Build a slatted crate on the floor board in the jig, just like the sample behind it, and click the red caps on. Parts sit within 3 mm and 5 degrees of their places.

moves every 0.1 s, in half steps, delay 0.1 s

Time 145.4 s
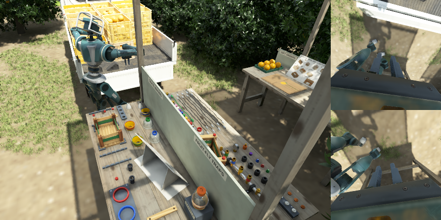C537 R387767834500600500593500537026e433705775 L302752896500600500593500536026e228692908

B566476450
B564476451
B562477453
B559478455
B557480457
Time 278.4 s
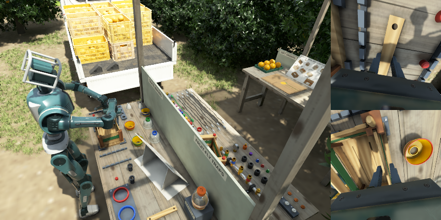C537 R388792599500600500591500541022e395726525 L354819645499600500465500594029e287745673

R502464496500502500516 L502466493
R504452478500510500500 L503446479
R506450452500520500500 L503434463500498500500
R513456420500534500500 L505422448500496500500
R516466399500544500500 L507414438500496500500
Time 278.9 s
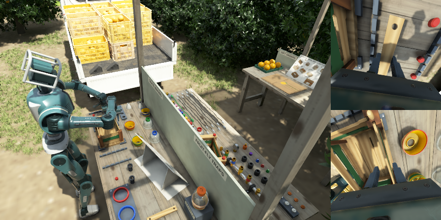C537 R389782592500600500595500531038e398722520 L355807639500600499464500593029e288742674

R518472386500548500500 L507410435500496500500
R518472384500550500500 L506412437500496500500
R517472382498552501500 L505424445500496500500
R517472382498552501500 L503436455500496500500e543486492
R517476382497550500500 L504454468e534486494
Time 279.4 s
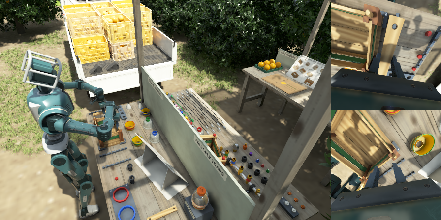C537 R394774563500600500599500487038e400718490 L357785624500600500461500592029e298740672

R518482381499550498500 L502470477500498500500e526480499
R518498381500550500500 L501486489
R517514382498550501500
R516534388498550501500
R518546392498548501500
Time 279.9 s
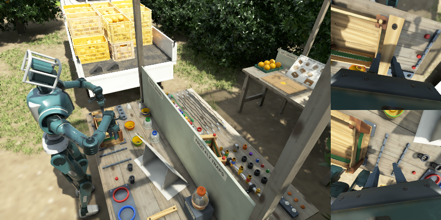C537 R399774532500600500583500444038e388715459 L357779620500600500459500591029e304737672

R516556393500546500500
R515558395499544498500
R515562395497544500500
R516562396500544500500
R516560396500544500500
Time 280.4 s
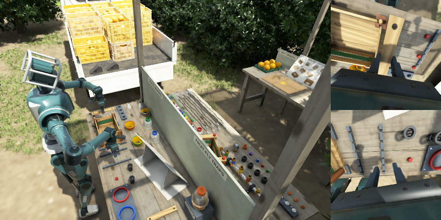C537 R403789504500600500553500415038e371713441 L357779620500600500459500591029e304737672

R516558399499544498500
R515552410499538498500
R513544423500532500500
R510532444500524500500
R505522464500516500500
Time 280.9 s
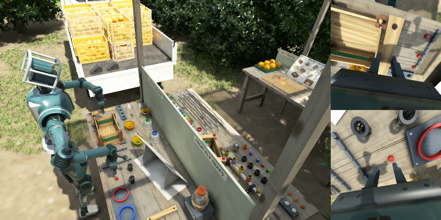C537 R407802480500600500521500402038e361710434 L357779620500600500459500591029e304737672

R501510483500508500500
R500504494
R500500500
hold
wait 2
L504502486
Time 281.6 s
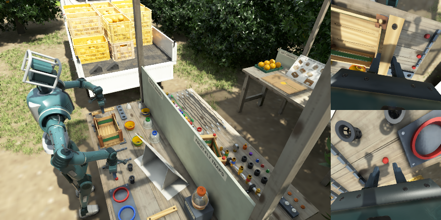C537 R408805477500600500516500401038e360709434 L357779620500600500459500591029e304737672

L509502474500500503500
L511502467e534498484
L511504467500502503500e533486490
L507508478e520492493
L504514489e507500496
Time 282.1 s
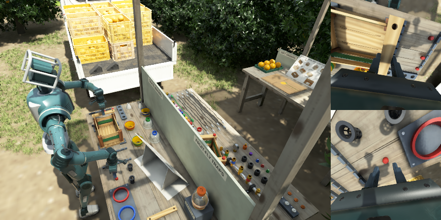C537 R408805477500600500516500401038e360709434 L359780613499600500460499592029e310736669

L500518497
L499516498
L500510500
hold
L500500500
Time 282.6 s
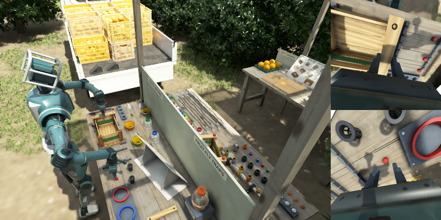C537 R408805477500600500516500401038e360709434 L359783612498600500460500592029e311737668

hold
R500502500
R500516500
R500534500 L500500500
R501544502 L500508500
R500546500 L500514500
R500542500 L500518500
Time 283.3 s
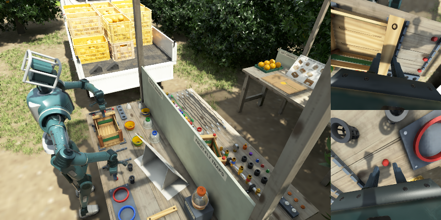C537 R408810477500600500516500401038e363712435 L359784612498600500460500592029e311737668

R500534500 L500514500
R500518500 L500508500
hold
hold
R500500500500500500462 L500502500500500500515
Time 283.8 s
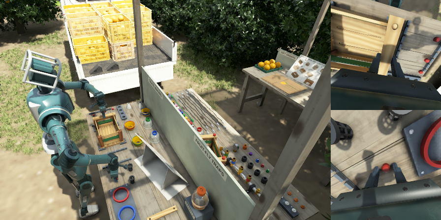C537 R408817477500600500516500401038e365714437 L359787612499600500460500592029e310738668

hold
hold
hold
hold
hold
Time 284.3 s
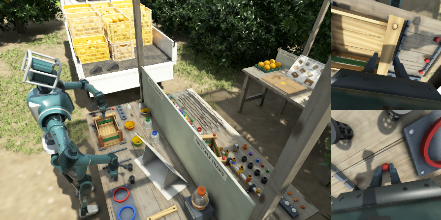C537 R408817477500600500516500401021e365714437 L359787612499600500460500592044e310738668

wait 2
R497482505 L500480500
R493464517 L500462500500500500494
R483454541 L500446500
R470454566 L500444500e514466507
R460450588 L500450506e510456512
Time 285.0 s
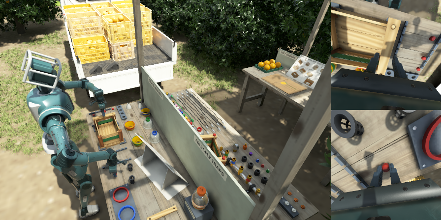C537 R405810483500600500516500401021e364713436 L359779612499600500460500592038e311736669

R455444597 L500462516500504500500e500462516
R453442602e531508521 L500490540500514500500
R453442602500500500500e542506530 L501518565500522500500
R456442602 L502542588500528500500
R455444600 L503552604500534500500
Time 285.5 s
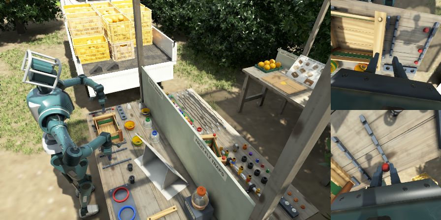C537 R394797506500600500516500401021e370714440 L360774620499600500468500595038e308728673

R453444602 L503556611500536500500
R453444602 L503558611500538500500
R452448603 L503560611500538500500
R450456604 L503558611500538500500
R449464606e565512624 L502556612500536497500
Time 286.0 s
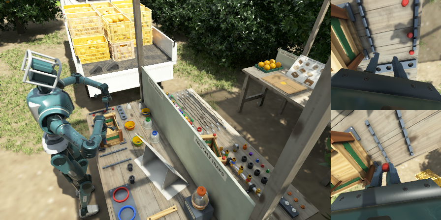C537 R380781535500600500516500401021e386719458 L360791651499600500503500600038e292728679

R446474608 L502556609500536497500
R444486609500502500500 L503552598502534499500
R441494609 L503544582500530500500
R440498611 L503532561500522500500
R440500611 L500520540502514499500
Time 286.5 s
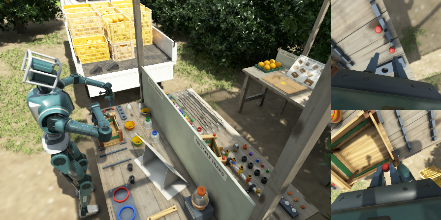C537 R365776564500600499515499401021e399724493 L361804677499600500532501595038e288729679

R440502611e486508637 L500510518
R438502609 L500502506500502500500
R440500608
R443500602
R451500587
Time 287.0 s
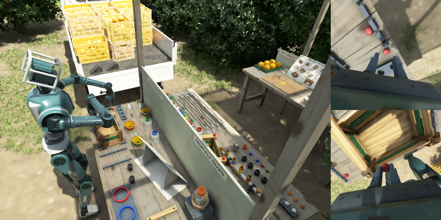C537 R351776589500600499515499401021e394726528 L361806680500600500536500593038e289730679

R463502567 L500500500
R479506542
R490510522
R497508508
hold
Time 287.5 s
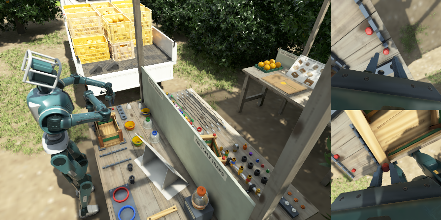C537 R342777605500600499515499401021e386727544 L361806680500600500536500593038e289730679

hold
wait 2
R497508500
R496516501
R496520501
R500518500
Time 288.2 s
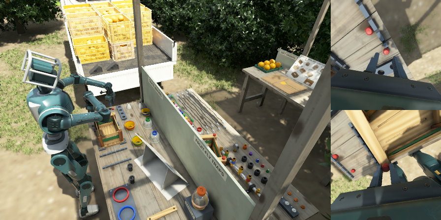C537 R341779605500600500515500401021e386728544 L361806680500600500536500593038e289730679

R500510500
R500504500
hold
hold
R500500500500498500512
hold
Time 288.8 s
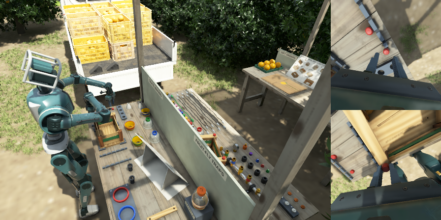C537 R341782605500600500515500401021e385729544 L361806680500600500536500593038e289730679

R500500500500500500500
hold
R500498500
R500490500
R500480500
R500478500
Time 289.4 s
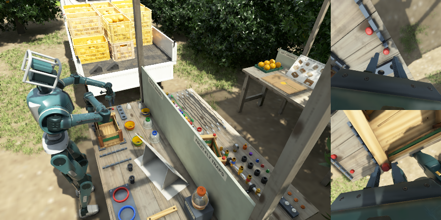C537 R341781605500600500515500401033e385728544 L361806680500600500536500593038e289730679

R501480502
hold
R500496500
hold
R500500500500500500476
hold
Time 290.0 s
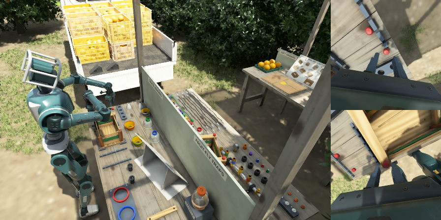C537 R341777605500600500515500401033e386727544 L361806680500600500536500593038e289730679

hold
hold
hold
hold
R500504500
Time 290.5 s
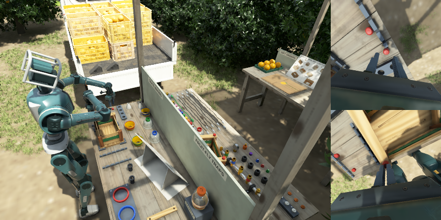C537 R341777605500600500515500401007e386727544 L361806680500600500536500593038e289730679

R500512500
R500514500
R500508500
hold
hold
L501518502
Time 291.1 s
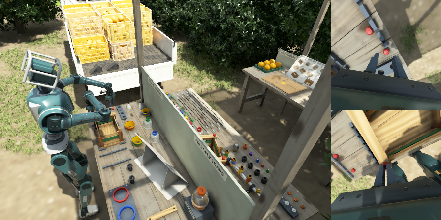C537 R341779605500600500515500401007e386727544 L361806680500600500536500593038e289730679

L501534502
L500546500
R500504500 L501544502
R500512500 L501540502
R500522500 L500532500502500499462
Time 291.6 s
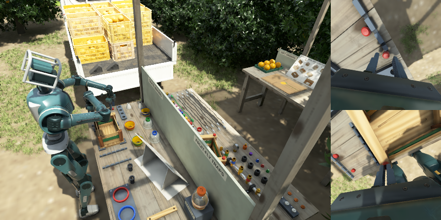C537 R341779605500600500515500401007e386727544 L361814681499600500536500593038e291733677

R499528498 L500520500
R499534498 L498508501500500500500
L501502502
hold
hold
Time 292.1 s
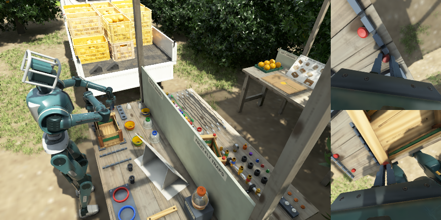C537 R341779605501600501515500401007e385728544 L361818680500600500536500593021e291735677

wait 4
L504502505
hold
L503504503
hold
hold
R502516499 L502486499
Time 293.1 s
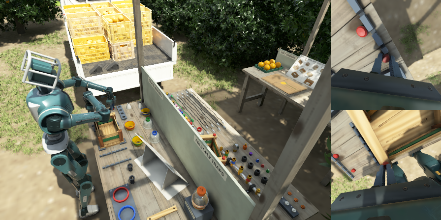C537 R341779605501600500515500401007e385728544 L361818681500600500536500593021e292735676

R503496495498500501531 L502468493500504500500
R514478480 L507448478500514500500
R530462458 L512434455500522500500
R552470431 L517420437500530500500
R569484411 L520414432500534500500
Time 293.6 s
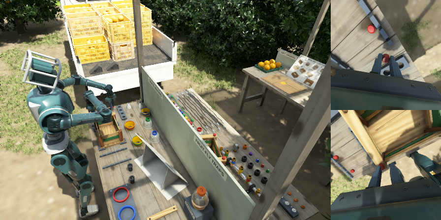C537 R345774599500600500515500401030e389726540 L363806674500600501546499589021e290732678

R575492400 L521412429498536501500
R575492398 L521412426498536501500
R575492398 L521418421498540501500
R577492399 L523430414501544502500
R577494399 L527448403500548500500
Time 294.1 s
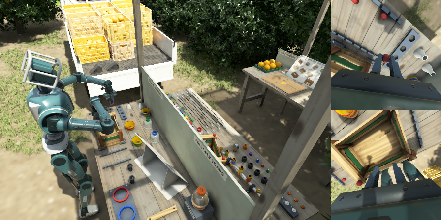C537 R365772573500600500515500401038e399723510 L369784655500600500574500567021e296725679

R577494399 L529464396500550500500
R575494398 L530482394498552501500
R575492398 L528494399498550501500
R577492399 L523502417500542500500
R578492398 L519504436500532500500
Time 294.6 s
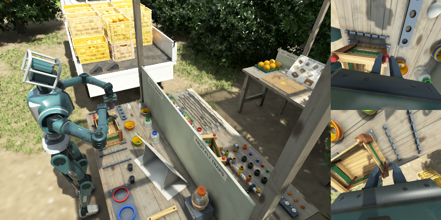C537 R384770550500600500516500401038e395718475 L375777630500600500595500532021e313725672

R577492399 L511508461499520498500
R575494400 L507510481499510498500
R567494410 L502508493
R559494422
R544496444
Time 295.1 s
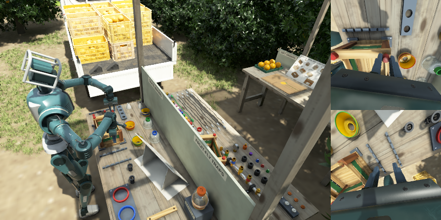C537 R405768522500600500515500401038e382713451 L378778621500600500599500515021e319726667

R528498462
R514500483
hold
R500500500
hold
hold
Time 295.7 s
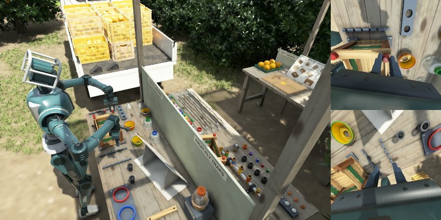C537 R410767515500600500515500401038e378712446 L378778621500600500599500516021e319726667

hold
hold
hold
L499500498
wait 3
L498508501
L498516501500500503500
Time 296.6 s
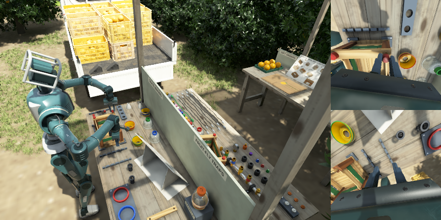C537 R410767515500600500515500401038e378712446 L378779620500600500599500516021e319726667

L498522501
L500520500
hold
hold
L500500500
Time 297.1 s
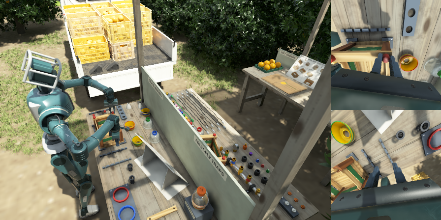C537 R410767515500600500515500401038e378712446 L378783621499600500599501516021e319728667

hold
L500500500500500500511
hold
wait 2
L500498500
L500490500
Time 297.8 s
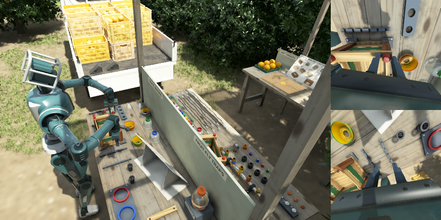C537 R410767515500600500515500401038e378712446 L378783621499600500599501516032e319728667

L500482500
L500478500
L500482500
L500490500
L500496500
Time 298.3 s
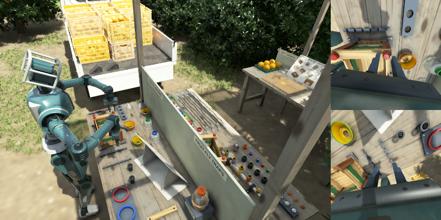C537 R410767515500600500515500401038e378712446 L378778621499600500599501516032e319726667

hold
L500500500500500500476
hold
hold
hold
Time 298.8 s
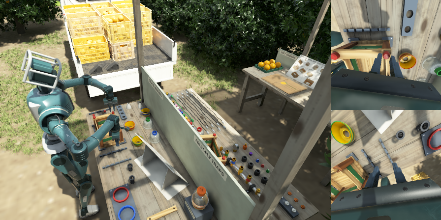C537 R410767515500600500515500401038e378712446 L378778621499600500599501516023e319726667

hold
hold
L500502500
L500508500
L500514500
L500512500
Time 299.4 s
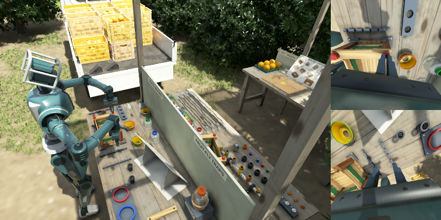C537 R410767515500600500515500401038e378712446 L378779621499600500599501516006e319726667

hold
hold
L500512500
L500520500
L500528500
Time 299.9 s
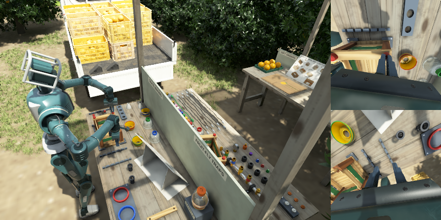C537 R410767515500600500515500401038e378712446 L378780621500600500599500516006e319727667

L500532500
L500534500
L498534501
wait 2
R490500516498500501510 L498516501
R474500531498498501500e513496512 L498496501
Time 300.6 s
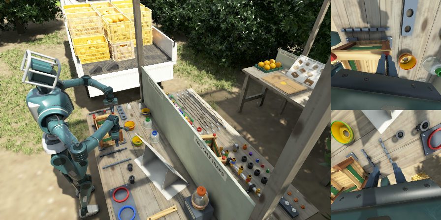C537 R410767514501600500515500401038e378712446 L378780621501600500599499516006e319727667

R452500552500496500500 L498468501
R434500565500496500500 L500440500
R419500578500494500500 L499440498
R415500585500494500500 L500458500502500499500
R421502579501496502500 L501480502
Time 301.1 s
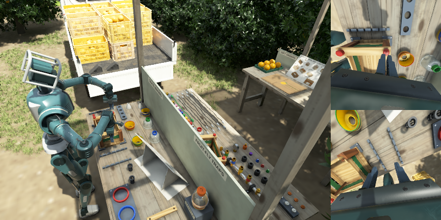C537 R396767528501600500519499402048e384713454 L378771621499600500599501516006e320723668

R431502567501496502500 L500492500500500500500
R450500549e530504556
R465500533500498500500
R483500517 L500502500
hold
